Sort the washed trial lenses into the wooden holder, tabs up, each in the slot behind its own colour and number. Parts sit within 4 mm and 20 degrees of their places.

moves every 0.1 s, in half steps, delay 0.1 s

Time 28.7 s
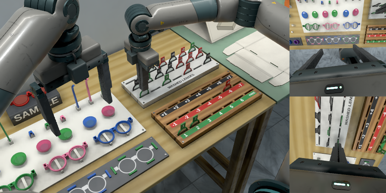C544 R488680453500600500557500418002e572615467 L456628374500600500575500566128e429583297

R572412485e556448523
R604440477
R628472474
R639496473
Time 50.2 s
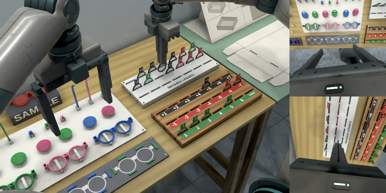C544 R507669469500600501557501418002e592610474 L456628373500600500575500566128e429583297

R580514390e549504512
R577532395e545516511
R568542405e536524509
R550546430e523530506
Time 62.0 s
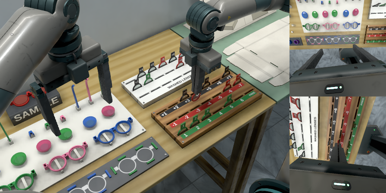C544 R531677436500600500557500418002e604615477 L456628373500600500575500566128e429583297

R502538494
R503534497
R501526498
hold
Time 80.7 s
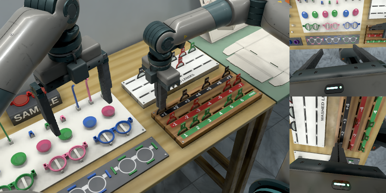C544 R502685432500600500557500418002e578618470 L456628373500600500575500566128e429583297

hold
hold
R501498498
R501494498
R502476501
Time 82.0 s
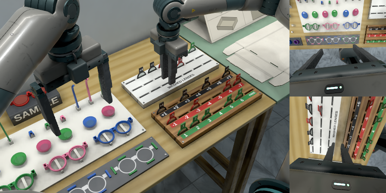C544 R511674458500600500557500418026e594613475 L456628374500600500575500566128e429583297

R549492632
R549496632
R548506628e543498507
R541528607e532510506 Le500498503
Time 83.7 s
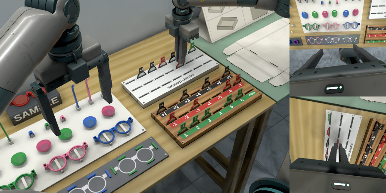C544 R523685490500600500557500418002e607618478 L456628374500600500575500566128e429582296

R501484498
R501460498
R505430491
R510402475
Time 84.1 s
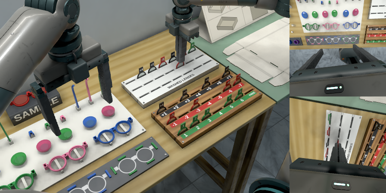C544 R523682490500600500557500418002e607616478 L456628374500600500575500566128e429582296

R522404445
R536430413
R546468385
R551496369
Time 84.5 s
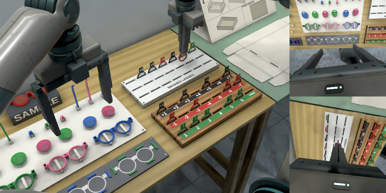C544 R527668479499600501557501418002e612610478 L456628373500600500575500566128e429582296

R555514364e534504502
R556522360
R554526366
R550532373498500499500
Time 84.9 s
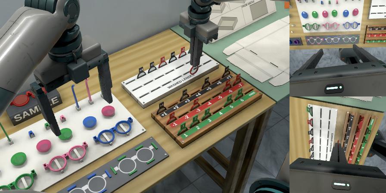C544 R534670459499600501557501418002e618611478 L456628374500600500575500566128e429582296

R541540397
R529548428
R516550459
R508546481
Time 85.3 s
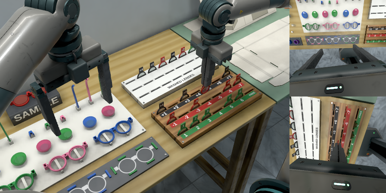C544 R541677443500600501557500418002e618615478 L456628373500600500575500566128e429582296

R504540493
R503536497
R501526498
R501516498
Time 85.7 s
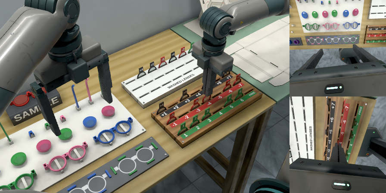C544 R541684442500600500557500418002e618618478 L456628374500600500575500566128e429582297

hold
hold
hold
hold
R503498500500500500524
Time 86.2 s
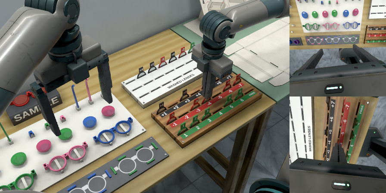C544 R541685442500600500557500418002e618619478 L456628374500600500575500566128e429582296

hold
hold
R501498498
R501496498
R501478498e497482500
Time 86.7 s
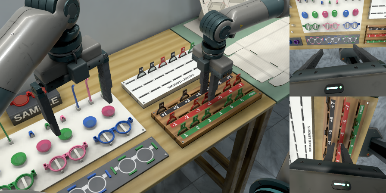C544 R541685442500600500557500418026e618619478 L456628374500600500575500566128e429582296

R499456502
R486430517
R472418537
R454430565
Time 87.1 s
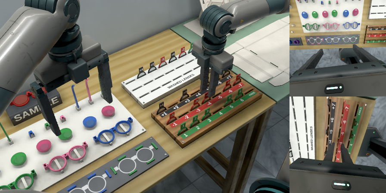C544 R539676445500600500557500418026e617613478 L456628374500600500575500566128e429582296

R440454585
R430476600
R428490606
R425496609
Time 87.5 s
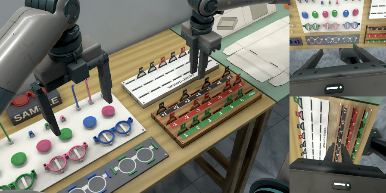C544 R530670458500600499557499418026e611611478 L456628374500600500575500566128e429582296

R425498609e440496492
R424498608
R424500608
R426512605
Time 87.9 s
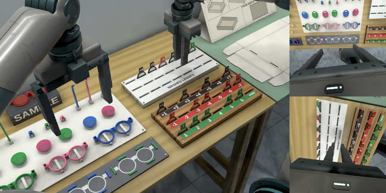C544 R516670478500600499557499418026e601610476 L456628374500600500575500566128e429582296

R433532597
R452556574
R470572545
R487570523
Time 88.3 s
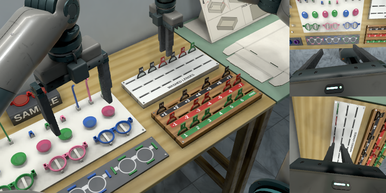C544 R507675490500600499557499418026e590614474 L456628374500600500575500566128e429582296

R496558507
R500534503
R501518498
hold
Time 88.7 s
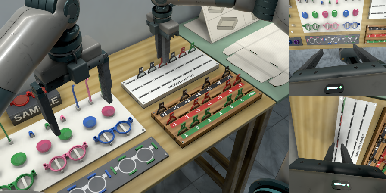C544 R506684492500600500557500418026e590618474 L456628374500600500575500566128e429582296

hold
hold
R501498498500500500474
hold
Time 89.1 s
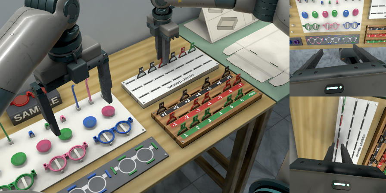C544 R506685492500600500557500418002e590618474 L456628374500600500575500566128e429582296

hold
hold
R501494498
R501476498
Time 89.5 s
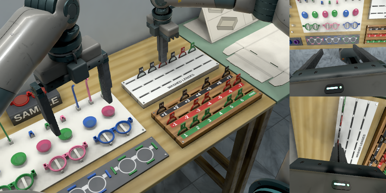C544 R506684492500600500557500418002e589618474 L456628374500600500575500566128e429582296

R504452498
R510420490
R522402479
R546406457
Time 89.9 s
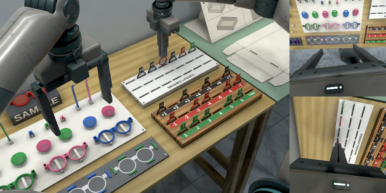C544 R507674491500600500557500418002e591613474 L456628374500600500575500566128e429582296

R569424435
R589454421
R597476411e588490516
R602490408e588496513
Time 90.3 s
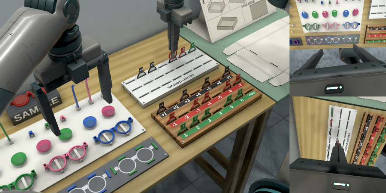C544 R521665478499600501557501418002e604608477 L456628374500600500575500566128e429582296

R602496405e588500510
R603500404e583500506
R603502404
R602512405
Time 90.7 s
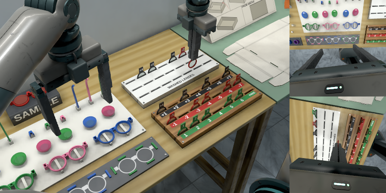C544 R535664465499600501557501418002e619608478 L456628374500600500575500566128e429582296

R598524407
R582546423
R562564440
R539570462
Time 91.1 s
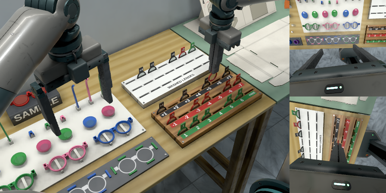C544 R549670452500600501557501418002e629611478 L456628373500600500575500566128e429582296

R521566478
R509554492
R504544495
R501536498
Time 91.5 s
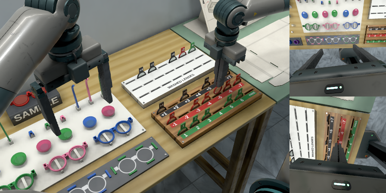C544 R551681449500600500557500418002e631617478 L456628374500600500575500566128e429582297

R501530498
R501520498
hold
hold
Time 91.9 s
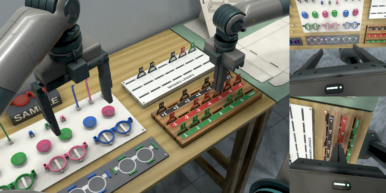C544 R551685449500600500557500418002e631619478 L456628374500600500575500566128e429582297

hold
R501500498500500500524
hold
hold
hold
